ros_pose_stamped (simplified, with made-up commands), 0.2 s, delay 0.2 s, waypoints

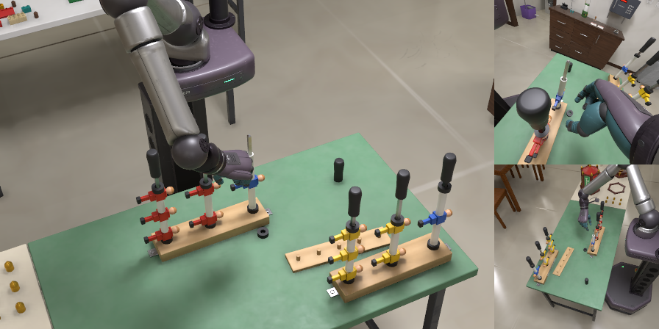R 429 -26 225, -33 2 -94, 6 100 0, 27, tips 15 18 124, 15 75 126, 6 44 74, -10 40 66, -22 39 60. Base. Camera 1647 -479 1464, -68 28 -68, 41 91 -4
pose: {position: {x: 0.4288, y: -0.0258, z: 0.2254}, orientation: {x: -0.028, y: -0.985, z: -0.005, w: 0.168}}
gripper: {position: 0.0269}
thumb: {thumb_x: 0.0148, thumb_y: 0.0176, thumb_z: 0.1243}
index: {index_x: 0.0151, index_y: 0.0753, index_z: 0.1255}
middle: {middle_x: 0.0058, middle_y: 0.0439, middle_z: 0.0744}
ring: {ring_x: -0.0102, ring_y: 0.0403, ring_z: 0.0658}
little: {little_x: -0.0218, little_y: 0.0386, little_z: 0.0597}
base: {forward: 0.0000, left: 0.0000, turn_left: 0.000}

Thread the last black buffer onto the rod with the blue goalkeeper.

pose: {position: {x: 0.4401, y: 0.0239, z: 0.0954}, orientation: {x: 0.127, y: -0.979, z: 0.018, w: 0.158}}
gripper: {position: 0.0268}
thumb: {thumb_x: 0.0149, thumb_y: 0.0174, thumb_z: 0.1243}
index: {index_x: 0.0149, index_y: 0.0752, index_z: 0.1255}
middle: {middle_x: 0.0057, middle_y: 0.0439, middle_z: 0.0746}
ring: {ring_x: -0.0102, ring_y: 0.0404, ring_z: 0.0658}
little: {little_x: -0.0211, little_y: 0.0393, little_z: 0.0589}
base: {forward: -0.0005, left: 0.0006, turn_left: 0.000}
